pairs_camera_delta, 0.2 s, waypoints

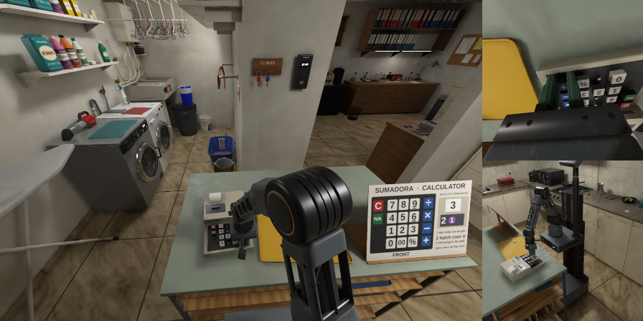R 8 322 676, 0 82 57, -99 8 -11, 18. Base. Camera 702, 0 -82 -57

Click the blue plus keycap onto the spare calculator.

position x=+0 y=-2 z=-1 rotation rx=+0.0 ry=-0.1 rz=+0.1 grip=+15
